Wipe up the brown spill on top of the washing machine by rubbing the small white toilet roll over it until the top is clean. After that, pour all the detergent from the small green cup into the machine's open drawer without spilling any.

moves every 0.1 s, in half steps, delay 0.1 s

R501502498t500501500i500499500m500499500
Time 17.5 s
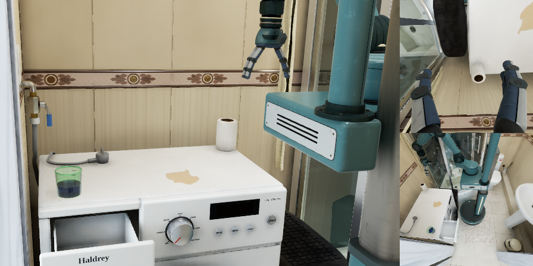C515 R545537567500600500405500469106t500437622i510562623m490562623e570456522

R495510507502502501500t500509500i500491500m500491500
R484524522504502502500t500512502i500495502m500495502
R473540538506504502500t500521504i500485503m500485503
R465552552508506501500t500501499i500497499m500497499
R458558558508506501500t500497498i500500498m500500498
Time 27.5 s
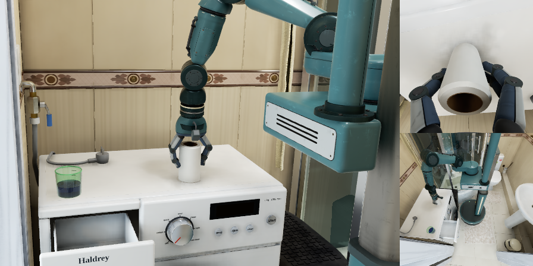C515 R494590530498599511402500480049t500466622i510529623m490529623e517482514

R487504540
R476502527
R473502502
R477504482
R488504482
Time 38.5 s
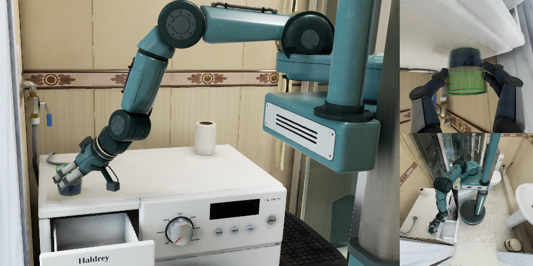C515 R426591495435567535452500412050t500466622i510530623m490530623e489502475

R522456459
R530470439
R536488426499502502500
R537500420494506504500
R537502420486510507500
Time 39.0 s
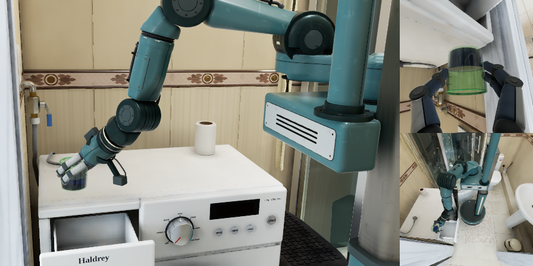C515 R433585479434567535451498413050t500466622i510530623m490530623e490493463

R537512424478512510500
R535524428476512511500
R530540439478512510500
R525550452478512510500
R518546468483510508500
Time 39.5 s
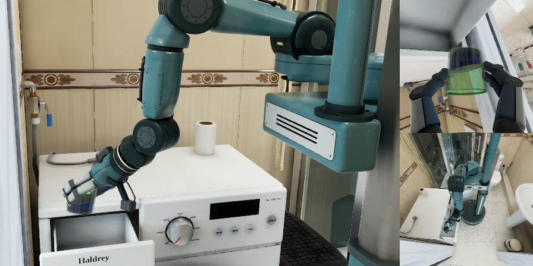C515 R442592462432567529443476422050t500466622i510530623m490530623e492498450

R512534481487508505500
R507520490
hold
hold
hold
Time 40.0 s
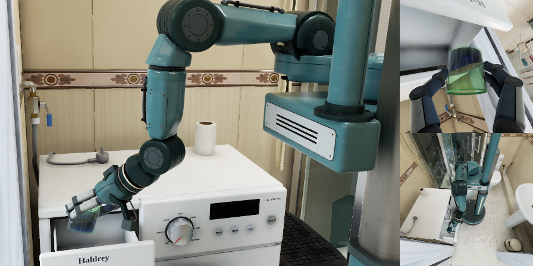C515 R443597459431567528441470425050t500466622i510530623m490530623e492503447

R501500503489510504500
R499500502478518510500
R497502501475524513500
R496502500474526510500
R496504500474526510500
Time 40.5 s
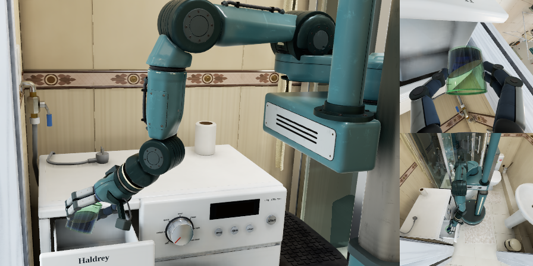C515 R442597459431567528432454442050t500466622i510530623m490530623e492503448

R497504503473526512500
R497504503474526515500
R497504503474524515500
R498504504476524516500
R498504506476524516500
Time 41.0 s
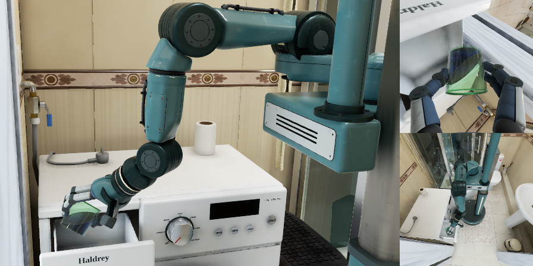C515 R441598460429565528430435473050t500466622i510530623m490530623e493506449

R498504506478522517500
R499502506478520517500
R499498506477520518500
R502498505479522519500
R502498505479520519500
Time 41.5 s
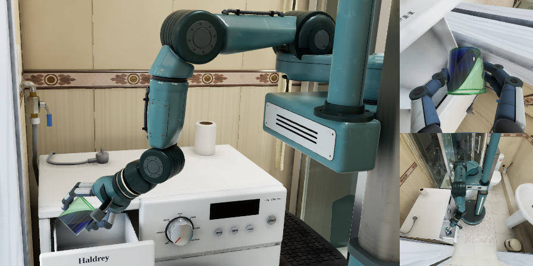C515 R440598461425559530438421502050t500466622i510530623m490530623e494509450

R502498505479518519500
R503498508478518521500
R504498506478518521500
R504498506478518521500
R506500507478518521500
